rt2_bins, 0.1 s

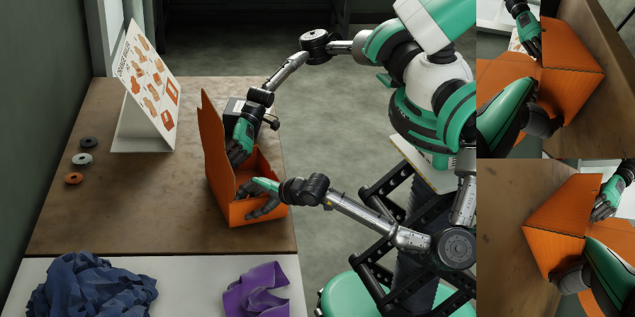R 572 -164 34, 76 -5 -65, -1 100 -8, 4, tips 15 40 122, 19 59 124, 4 58 125, -12 58 121, -27 58 109. L 568 70 40, 67 -9 -74, -5 98 -17, 14, tips 15 -34 123, 21 -63 124, 4 -63 124, -12 -63 121, -28 -62 110. Base. Camera 918 1228 1011, -22 -80 -56, -96 27 1

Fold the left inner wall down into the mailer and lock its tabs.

0 128 128 128 128 128 128 255 128 128 128 128 128 128 128 128 128 128 128 128 128 128 128 128 128 128 128 128 128 255 128 128 128 127 129 128 128 128 128 128 128 128 128 129 127 128 128 128
